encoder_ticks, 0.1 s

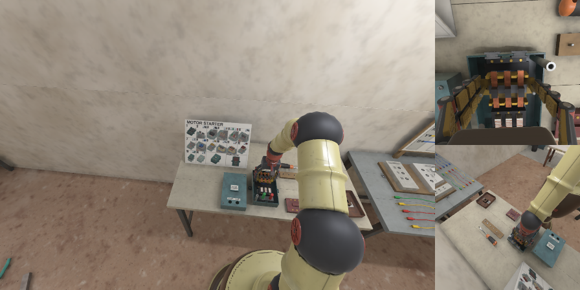R joints 14 26 38 84 0 31 -4, 584 -137 61, -1 0 -100, -18 -98 0, 98. Torso joints 262. Base. Camera 57 185 972, 66 -4 -75, -6 -100 0
2207,2345,2483,3009,2049,2404,2003,98,262,0,0,2048

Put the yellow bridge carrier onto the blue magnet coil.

2207,2346,2484,3009,2049,2403,2003,108,262,0,0,2048
